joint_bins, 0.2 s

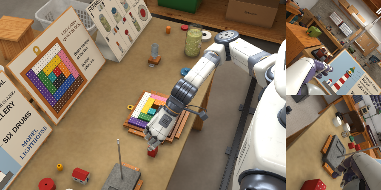R joints 62 50 -80 131 54 -49 -10, 421 -49 79, 37 4 -93, 4 100 6, 32, tips 15 14 124, 15 79 126, 6 44 74, -10 40 66, -21 39 59. L joints -5 19 51 124 80 -63 49, 454 421 256, 65 -76 -6, -76 -65 -3, 96, tips 15 12 123, 21 -106 124, 4 -106 125, -13 -107 122, -28 -104 102. Torso joints 659. Base. Camera 197 569 1043, 27 -62 -74, -92 -39 0

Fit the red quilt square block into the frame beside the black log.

128 127 128 128 127 127 129 86 128 128 128 128 128 128 128 128 128 128 128 128 128 128 128 128 128 128 127 128 128 128 255 128 128 128 128 128 128 128 128 128 128 128 128 128 128 128 128 128 128 128
